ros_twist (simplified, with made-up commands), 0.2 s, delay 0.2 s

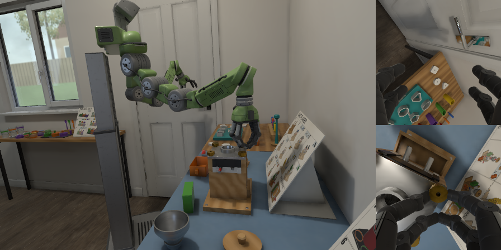R 434 -668 193, 0 -1 -100, 100 0 0, 17, tips 17 -16 146, 18 17 146, -18 4 142, -18 -5 142. L 513 428 329, 52 28 -81, 72 38 59, 98, tips 19 57 147, 18 -57 147, -18 -57 147, -18 57 147. Base. Camera 49 -1425 466, 21 95 -21, 97 -24 -8

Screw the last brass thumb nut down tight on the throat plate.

right_twist: {linear: {x: 0.000, y: 0.002, z: 0.002}, angular: {x: 0.00, y: 0.00, z: 0.00}}
right_gripper: {position: 0.021}
right_thumb: {thumb_x: -0.001, thumb_y: -0.007, thumb_z: 0.002}
right_index: {index_x: 0.000, index_y: 0.007, index_z: -0.004}
right_middle: {middle_x: 0.000, middle_y: 0.007, middle_z: -0.004}
right_ring: {ring_x: 0.000, ring_y: -0.007, ring_z: -0.004}
left_twist: {linear: {x: -0.001, y: 0.002, z: 0.000}, angular: {x: 0.00, y: 0.00, z: 0.00}}
left_gripper: {position: 0.098}
left_thumb: {thumb_x: 0.000, thumb_y: 0.000, thumb_z: 0.000}
left_index: {index_x: 0.000, index_y: 0.000, index_z: 0.000}
left_middle: {middle_x: 0.000, middle_y: 0.000, middle_z: 0.000}
left_ring: {ring_x: 0.000, ring_y: 0.000, ring_z: 0.000}
cmd_vel: {linear: {x: 0.000, y: 0.000}, angular: {z: 0.00}}
